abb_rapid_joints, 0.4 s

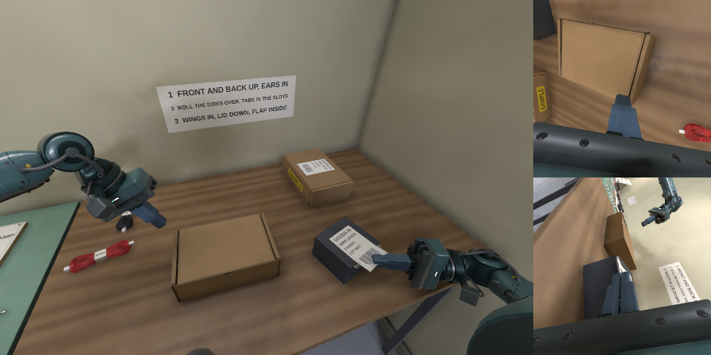R joints -30 51 16 92 -37 74 -8, 334 -340 81, 39 92 -10, 14 5 99, 0. L joints 85 43 -86 93 -77 72 47, 498 119 165, 0 -43 -90, 1 90 -43, 0. Torso joints 394. Base. Camera 114 -22 536, 77 -20 -60, -25 -97 0
T_ROB_R: MoveAbsJ [-29.5,51.0,15.8,92.3,-37.2,74.5,-8.4], vmax, fine, tool0;
T_ROB_R: g_MoveTo 0.3;
T_ROB_L: MoveAbsJ [84.9,42.8,-85.6,93.1,-77.1,71.9,47.0], vmax, fine, tool0;
T_ROB_L: g_MoveTo 0.0;
Set_torso [394.1];
Set_base [0.0,0.0,0.0];

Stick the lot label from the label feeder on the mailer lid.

T_ROB_R: MoveAbsJ [-32.9,52.8,20.5,96.5,-35.7,73.4,-5.1], vmax, fine, tool0;
T_ROB_R: g_MoveTo 0.0;
T_ROB_L: g_MoveTo 0.4;
Set_base [0.1,-0.2,0.0];
